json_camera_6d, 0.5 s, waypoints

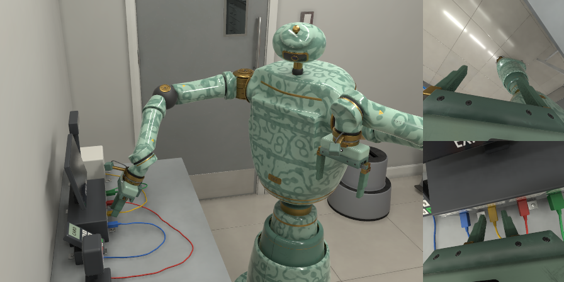R -322 229 1468, -49 83 26, -24 -41 88, 34. L 332 111 1144, -1 91 42, -68 -32 66, 110. Camera 886, 1 -91 -42
{"right": {"position": [-0.322, 0.229, 1.468], "rotation": [-0.838, -0.368, -0.403, -0.242, -0.413, 0.878], "gripper": 0.034}, "left": {"position": [0.332, 0.111, 1.144], "rotation": [-0.732, 0.283, -0.620, -0.681, -0.317, 0.660], "gripper": 0.110}}

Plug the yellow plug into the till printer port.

{"right": {"position": [-0.306, 0.195, 1.456], "rotation": [-0.838, -0.368, -0.402, -0.238, -0.415, 0.878], "gripper": 0.074}, "left": {"position": [0.332, 0.111, 1.144], "rotation": [-0.730, 0.284, -0.621, -0.683, -0.317, 0.658], "gripper": 0.110}}
